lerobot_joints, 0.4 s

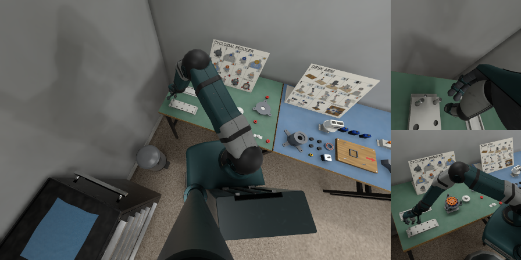R joints -26 63 90 -10 0, 612 291 94, 0 -1 -100, 89 45 -1, 14, tips 15 32 124, 24 61 126, 7 62 125. Torso joints 801. Base. Camera -4 170 926, 36 -2 -93, -7 -100 0
{"j1.pos": -26.4, "j2.pos": 63.3, "j3.pos": 90.1, "j4.pos": -10.0, "j5.pos": -0.3, "grip.pos": 15, "thumb_x.pos": 15.0, "thumb_y.pos": 32.2, "thumb_z.pos": 124.5, "index_x.pos": 24.2, "index_y.pos": 61.2, "index_z.pos": 125.7, "middle_x.pos": 6.7, "middle_y.pos": 61.6, "middle_z.pos": 125.4, "t1.pos": 801.0, "forward.pos": 0.0, "left.pos": 0.0, "turn_left.pos": 0.0}

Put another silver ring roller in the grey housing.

{"j1.pos": -27.2, "j2.pos": 70.8, "j3.pos": 83.5, "j4.pos": -11.3, "j5.pos": -0.1, "grip.pos": 15, "thumb_x.pos": 15.1, "thumb_y.pos": 31.8, "thumb_z.pos": 124.5, "index_x.pos": 24.2, "index_y.pos": 61.1, "index_z.pos": 125.7, "middle_x.pos": 6.7, "middle_y.pos": 61.6, "middle_z.pos": 125.4, "t1.pos": 801.0, "forward.pos": -0.1, "left.pos": 0.0, "turn_left.pos": 0.0}
